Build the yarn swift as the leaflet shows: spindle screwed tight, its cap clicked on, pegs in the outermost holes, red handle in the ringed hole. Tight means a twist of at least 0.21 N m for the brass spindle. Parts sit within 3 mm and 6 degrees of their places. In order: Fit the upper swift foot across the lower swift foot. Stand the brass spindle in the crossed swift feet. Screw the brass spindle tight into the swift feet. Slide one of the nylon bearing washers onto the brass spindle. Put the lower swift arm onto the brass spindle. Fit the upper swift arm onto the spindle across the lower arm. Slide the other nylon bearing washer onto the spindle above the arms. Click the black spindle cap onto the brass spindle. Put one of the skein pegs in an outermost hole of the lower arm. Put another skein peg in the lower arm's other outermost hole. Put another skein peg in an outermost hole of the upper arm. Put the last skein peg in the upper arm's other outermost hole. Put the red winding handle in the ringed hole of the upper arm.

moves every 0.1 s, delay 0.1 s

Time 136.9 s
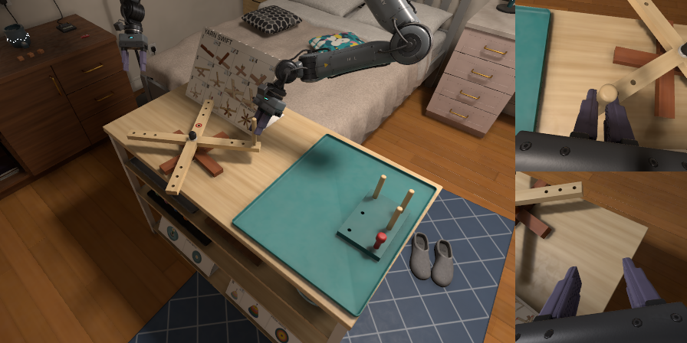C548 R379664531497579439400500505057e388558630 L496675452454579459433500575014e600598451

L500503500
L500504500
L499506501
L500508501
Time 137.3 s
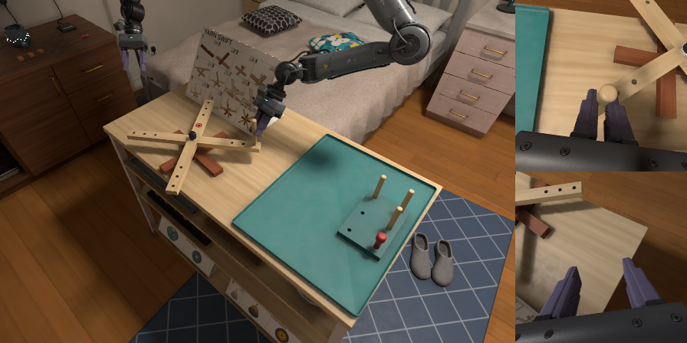C548 R379664531497579439400500505057e388558629 L496676452454579459433500575014e600599451

L500506500
hold
hold
hold
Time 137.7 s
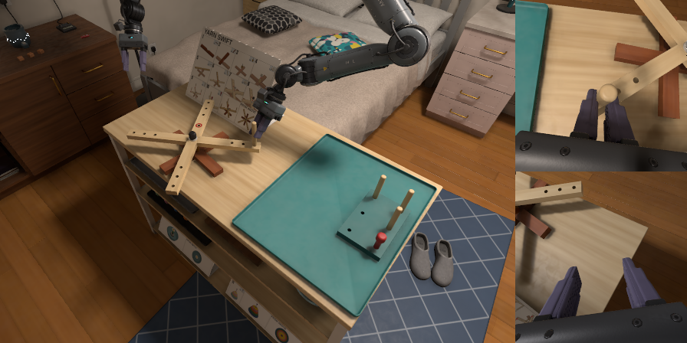C548 R379664531497579439400500505057e388558630 L496679452454579460434500575014e599600452

L500500500500500500515
hold
hold
hold
hold
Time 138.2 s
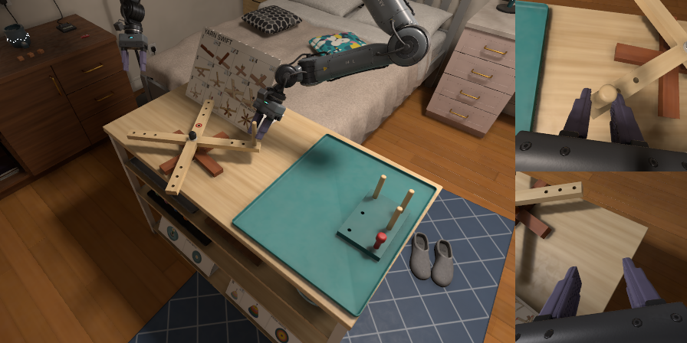C548 R379664531497579439400500505057e388558629 L496678452454579460434500575029e599600452

hold
hold
hold
L506490505
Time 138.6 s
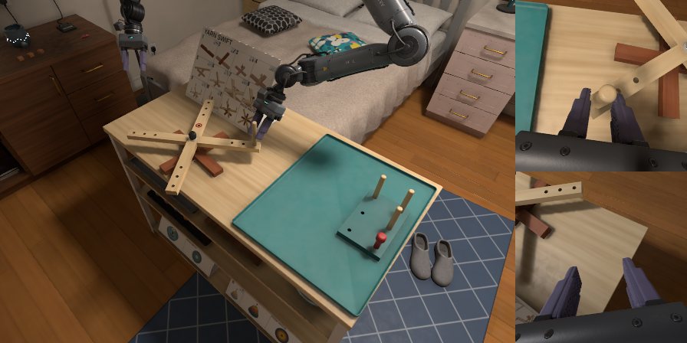C548 R379664531497579439400500505057e388558629 L496678452454579460434500575029e599600452

L513481509
L522480507500496500500
L529483501500492500500
L538493489500488500500
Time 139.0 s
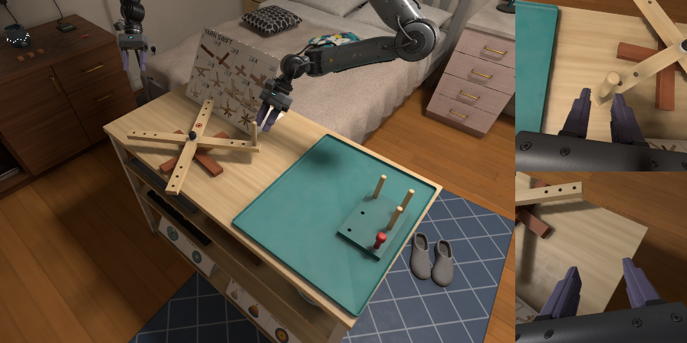C548 R379664531497579439400500505057e388558630 L503671455456579458431499572029e603596452

L544503478499484500500
L545508474499482500500
L542510475500481500509e507483496
L539509476500481500500
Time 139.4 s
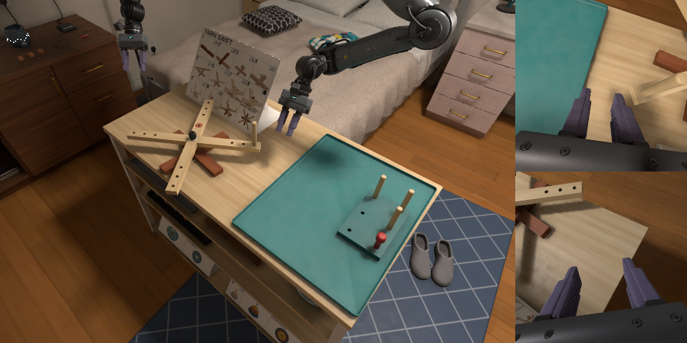C548 R379664531497579439400500505057e388558629 L522672446467579448415500553029e610588452

L539508476500482500500
L539508479500482499500
L539507479500481499500
L538506481500481500500
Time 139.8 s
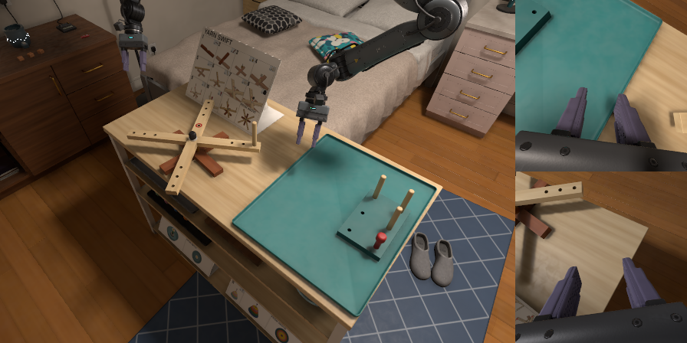C548 R379664531497579439400500505057e388557629 L540676436483579441404500527038e612580450

L539505480500482500500
L540505482500482499500
L541504482500482499500
L542504483500482500500
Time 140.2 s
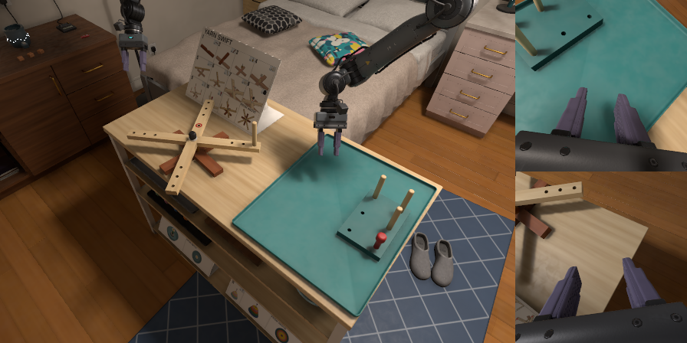C548 R379664531497579439400500505057e388557629 L557678428500579439400500499038e614573449

L546505482500481500500
L548506482500481500500
L547508483500483500500
L539508486501487500500
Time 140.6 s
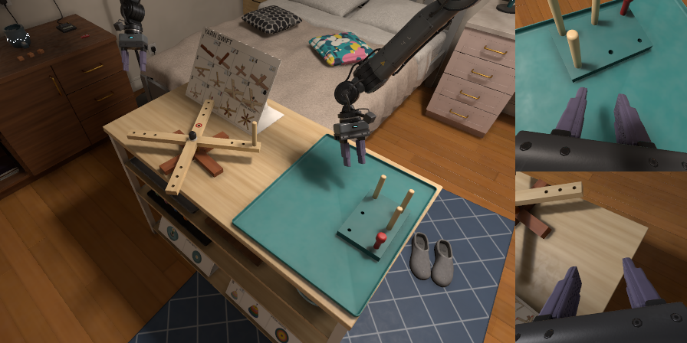C548 R379664531497579439400500505057e388557629 L578681419517579441404500472038e615562446

L528507489501490500500
L514505494
L504502499
hold
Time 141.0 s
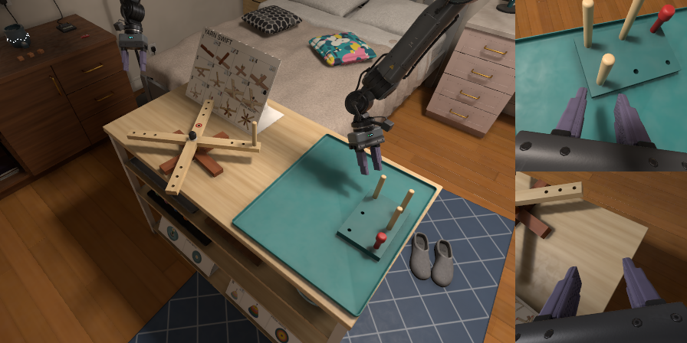C548 R379664531497579439400500505057e388557629 L588684415524579444408500461038e615559445

hold
L503506493
L506513486
L507515482
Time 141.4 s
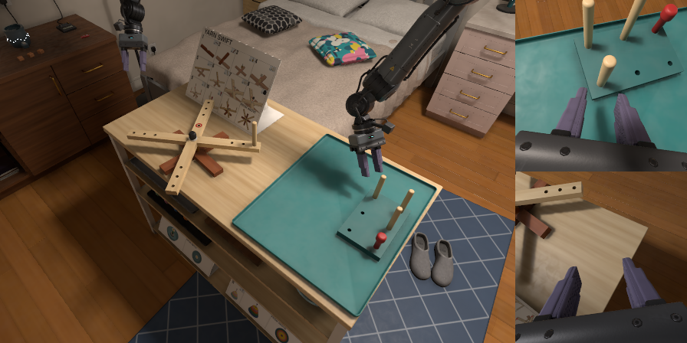C548 R379664531497579439400500505057e388557629 L589686413524579444408500461038e615560445

L507513482
L507509484
L506505487
L503502492
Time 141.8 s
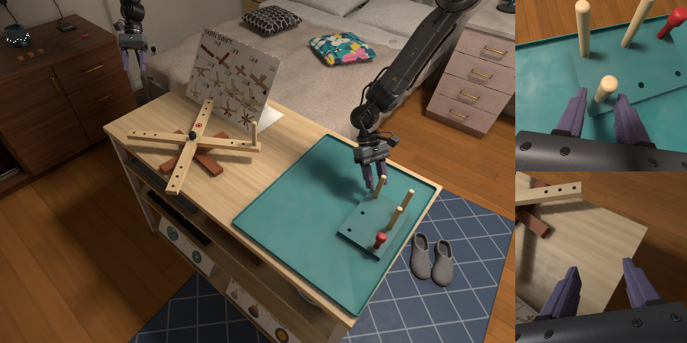C548 R379664531497579439400500505057e388557629 L592691406524579444408500461038e614564446

hold
hold
L500500500500500500462
L500500500
hold
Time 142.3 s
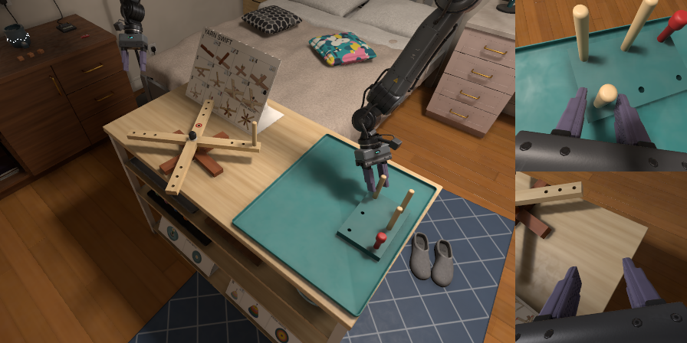C548 R379664531497579439400500505057e388557629 L592691405524579444408500461038e614564446

hold
hold
hold
hold
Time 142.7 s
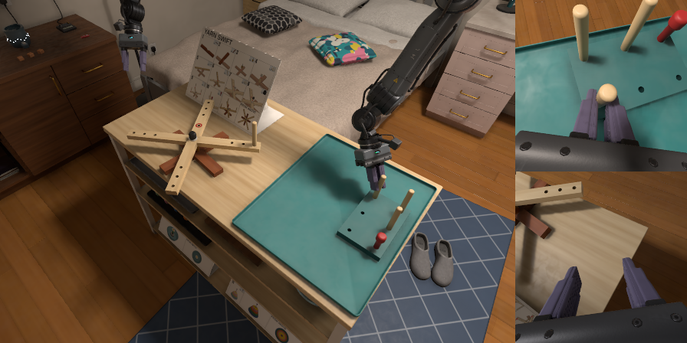C548 R379664531497579439400500505057e388557629 L592691405524579444408500461014e614564446

hold
L500492500
L500484500
L500480499
L499480500
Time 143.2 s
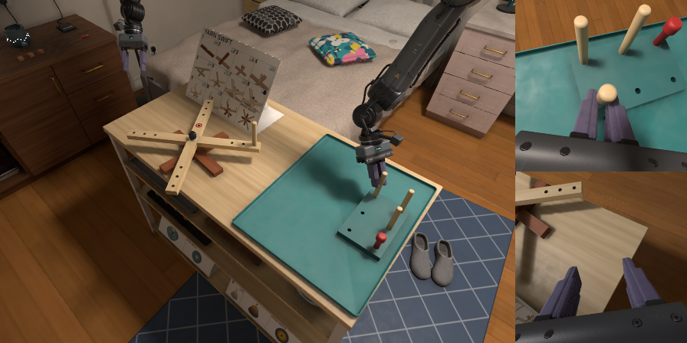C548 R379664531497579439400500505057e388557629 L592686405524579444408500461014e614561445

L489478503
L477477507
L464480510500503500500
L454485513500506500500
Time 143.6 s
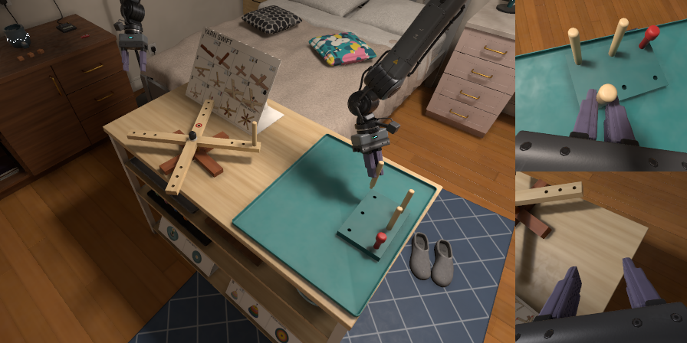C548 R379664531497579439400500505057e388557629 L585677407523579444408500462014e614553444

L449489515500509500500
L447491514500511500500
L448493514500512500500
L448493514500512500500
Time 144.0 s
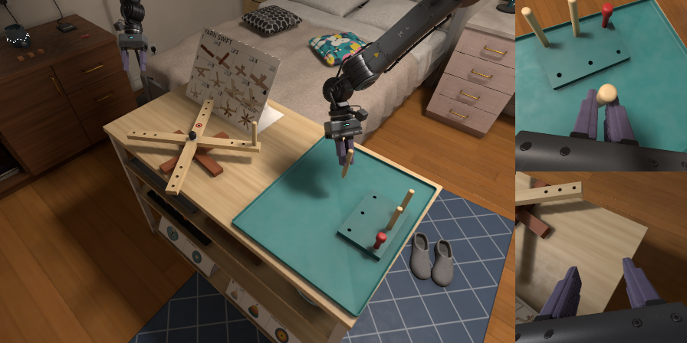C548 R379664531497579439400500505057e388557629 L563672413515579441403500476014e613558444

L448494515500513500500
L447494515500514500500
L447494516500515500500
L447494516500515501500
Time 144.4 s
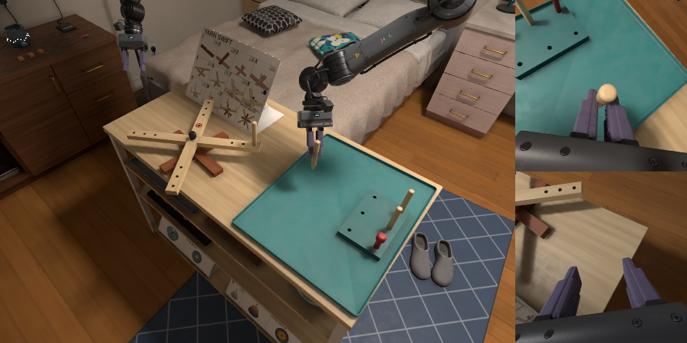C548 R379664531497579439400500505057e388557629 L539669420503579439400501496014e611570444

L447494515499515501500
L447495515499516500500
L447495515500516500500
L447496517500516500500
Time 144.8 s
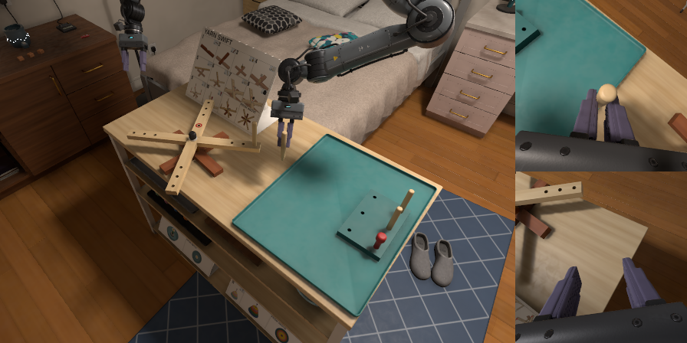C548 R379664531497579439400500505057e388557629 L516667427488579440402500520014e601581440

L448496518500516500500
L447495517500517500500
L448496519501517500500e479530507
L448496519500516501500e477531509
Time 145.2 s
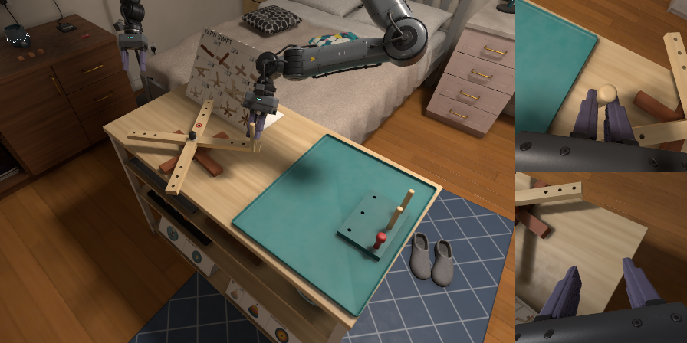C548 R379664531497579439400500505057e388557629 L492665435474579445410501544014e590591438

L448497518500516501500e475531511
L448497519500517500500e472529512
L448496518500517500500
L449498519501516500500
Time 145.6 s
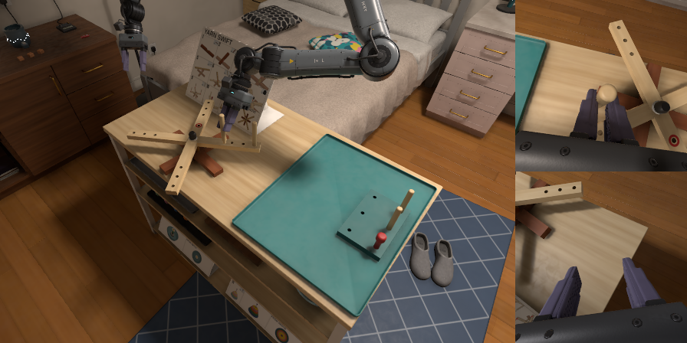C548 R379664531497579439400500505057e388557629 L469663443461579453424501565014e578605442

L449498520501515501500
L449498520500515501500
L449499519500515500500
L449501520500515500500
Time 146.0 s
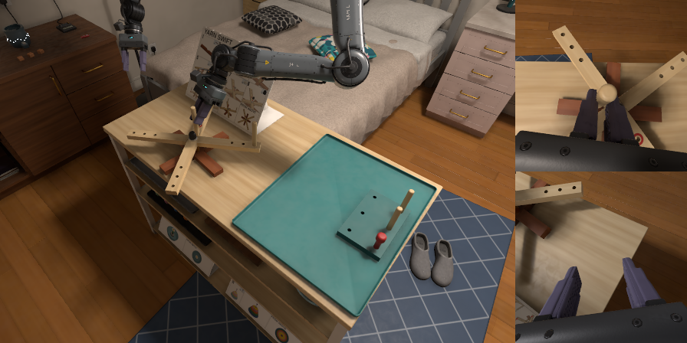C548 R379664531497579439400500505057e388557629 L446662452451579464441500581014e562615448

L449502520500514500500e458509510
L450503520500514500500
L450505520501513500500
L450507519501512501500
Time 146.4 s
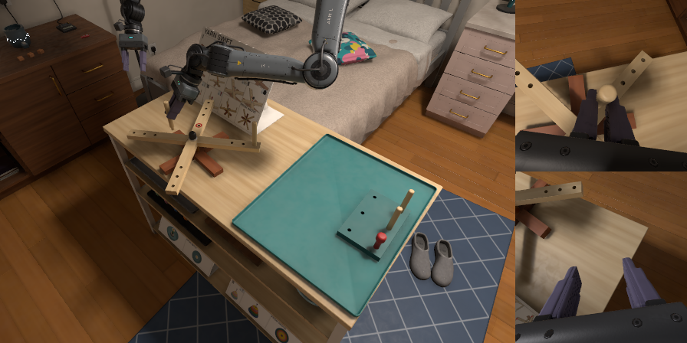C548 R379664531497579439400500505057e388558629 L423664461444579475460500592014e543619453

L451511519500512501500
L454513518500511500500
L463513514500508500500
L474511509500506500500e477496510
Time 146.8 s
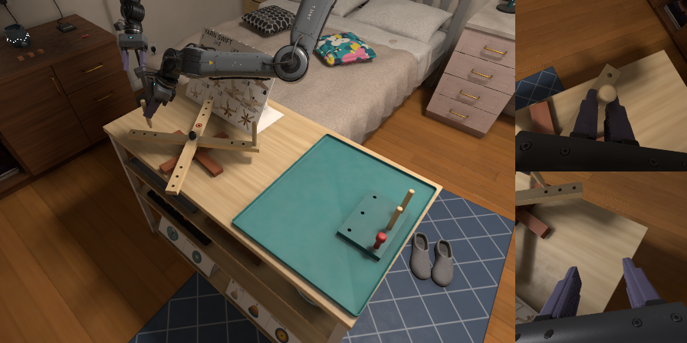C548 R379664531497579439400500505057e388558629 L402669469441579485476500597014e523616456

L488507504
hold
hold
hold
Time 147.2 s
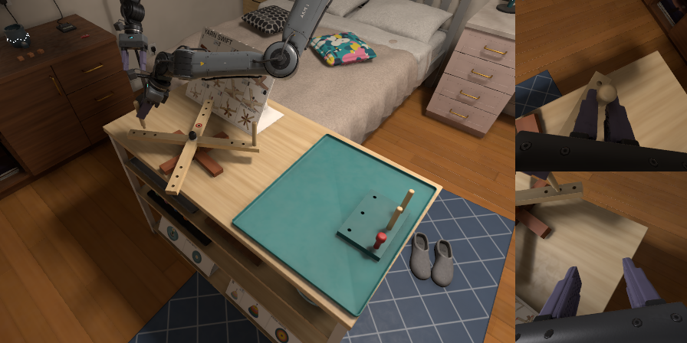C548 R379664531497579439400500505057e388558630 L397671471441579488480500598014e516615459

hold
L489501497
L478503494
L475504494
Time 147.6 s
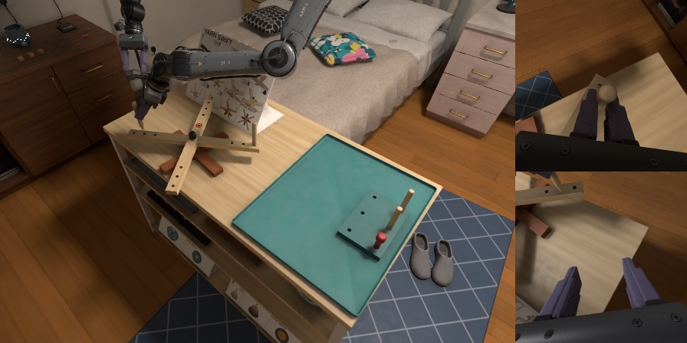C548 R379664531497579439400500505057e388558630 L394672470441580488480500598014e515614459

L480505495
L490505497
L497504499
L500503500
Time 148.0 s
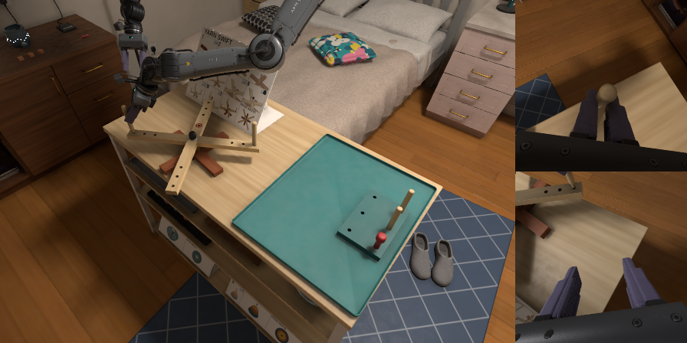C548 R379664531497579439400500505057e388558630 L387674468441580488480500598014e506611462

L500503500
L499503500
hold
L500502501
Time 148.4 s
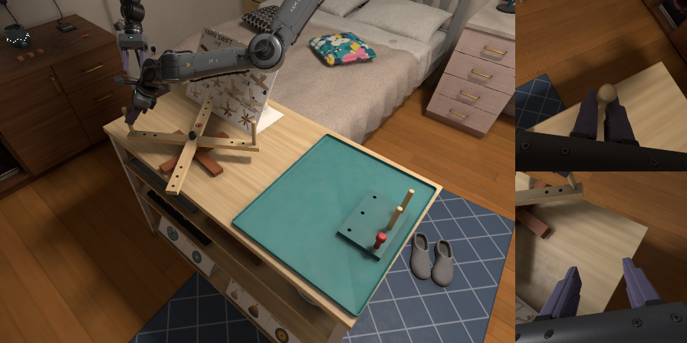C548 R379664531497579439400500505057e388558630 L387675468441580488480500598014e506611463

L501504500500500501500
L501508500
L500509500
hold
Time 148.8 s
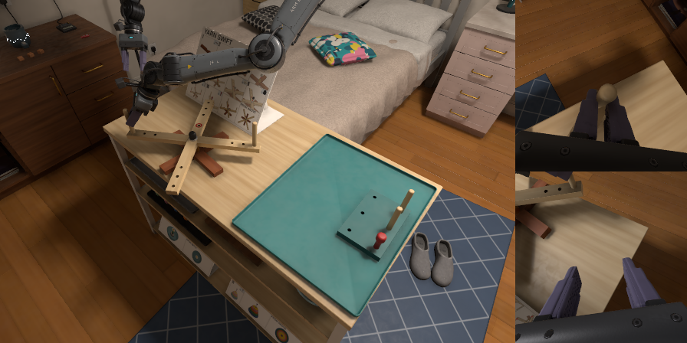C548 R379664531497579439400500505057e388558630 L387678468440579488480500598014e506611463

L500501500
hold
hold
L500500500500500500515
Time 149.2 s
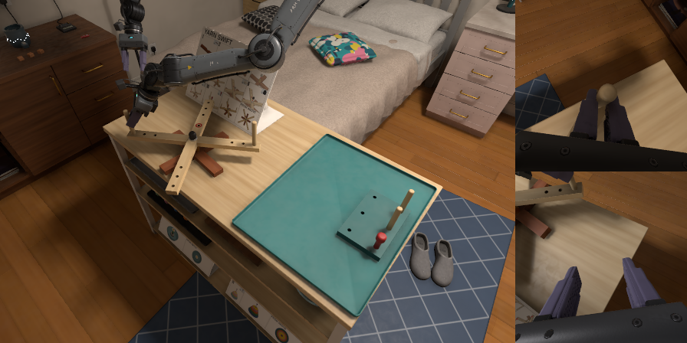C548 R379664531497579439400500505057e388558630 L387678468440579488480500598014e506611463

hold
hold
hold
hold
hold
